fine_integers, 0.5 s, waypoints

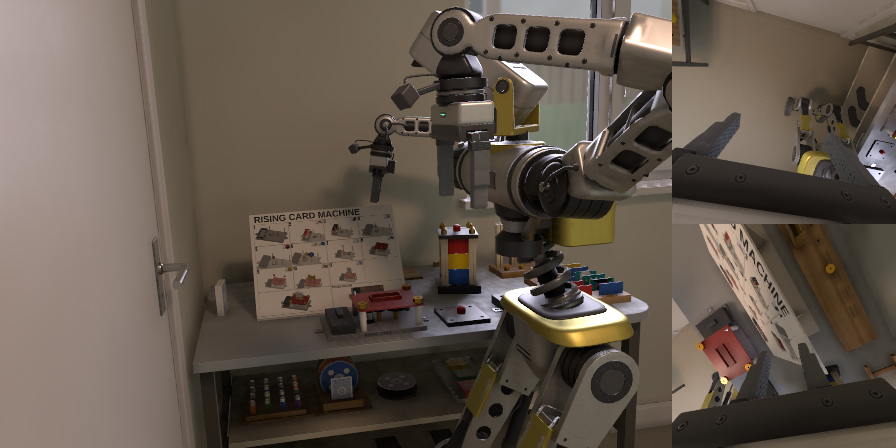R 207 -541 1053, 19 2 -98, -31 -95 -7, 37. L 269 301 1179, 0 0 -100, 0 -100 0, 110. Base. Camera 549 1034 1293, -14 -97 -19, -99 15 -6
20674,-54141,105252,-30424,4921,-2862,3744,26851,30143,117898,31412,-3,8,11000,0,0,0

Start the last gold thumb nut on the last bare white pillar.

14622,-71725,103956,-31683,-3381,-596,3744,26883,30145,117892,31420,-3,4,11000,9,1,1
